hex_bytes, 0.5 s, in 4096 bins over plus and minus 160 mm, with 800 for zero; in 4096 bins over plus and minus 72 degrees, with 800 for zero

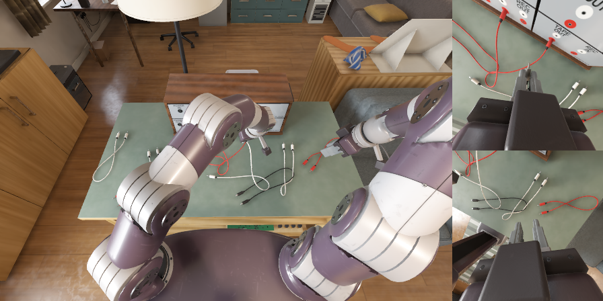R 336 551 373, -25 93 28, 77 1 64, 24. L 77 657 501, -14 91 38, 94 1 33, 11. Base. Head 0 55. Camera 783, 0 83 56, 100 0 0

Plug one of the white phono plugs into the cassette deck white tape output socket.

800800800800800800BF899F99EAA974181B9ABFFF800800800800800
